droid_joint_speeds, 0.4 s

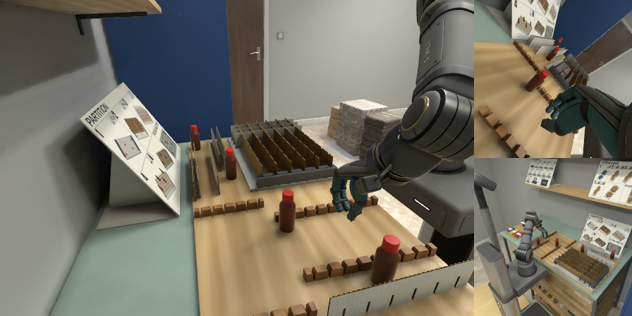R joints -23 33 24 91 -40 88 142, 419 186 111, 0 -1 -100, 9 -100 1, 11, tips 13 27 104, 18 52 105, 3 51 105. Torso joints 583. Base. Camera 662 514 402, -15 -89 -44, -98 19 -5

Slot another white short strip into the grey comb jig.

[-0.51, 0.66, -0.03, -1.07, -0.03, 0.47, 0.05, 0.86, 0.000, 0.000, 0.000, 0.000, 0.000, 0.000, 0.000, 0.000, 0.000, 0.000, 0.000, 0.000, 0.000]
